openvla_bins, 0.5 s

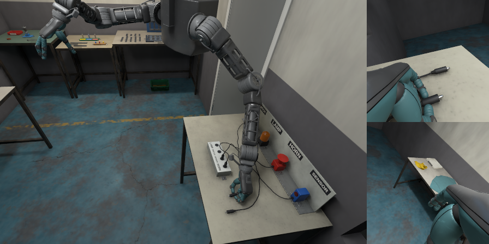R -546 -300 809, -4 75 66, -79 37 -48, 96, tips 15 -12 123, 21 106 124, 4 106 125, -13 107 122. L 244 360 894, -40 76 51, -27 -63 72, 5, tips 17 -32 106, 18 -61 108, 7 -43 74, -10 -40 66. Base. Camera 1693, 4 -75 -66

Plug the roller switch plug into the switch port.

128 128 128 128 128 128 255 128 128 128 128 128 128 128 128 128 128 128 128 128 128 128 128 128 128 0 130 113 120 131 142 119 128 128 126 128 128 126 128 128 128
